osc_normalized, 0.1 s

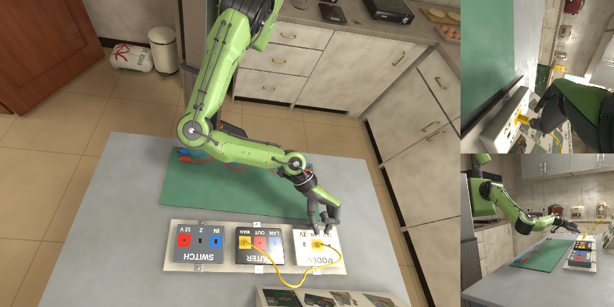R 522 -510 937, 38 -80 -46, 90 44 -2, 5, tips 15 32 124, 15 61 125, 7 44 74, -10 40 66. Base. Camera 252 -754 1538, -11 50 -86, 91 40 12

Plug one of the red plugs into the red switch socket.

[-0.020, 0.016, 0.017, 0.031, -0.004, -0.034, 0.86, -0.003, -0.009, 0.000, -0.002, 0.010, 0.000, 0.000, 0.000, 0.000, 0.000, 0.000, 0.000, 0.000, 0.000, 0.000]
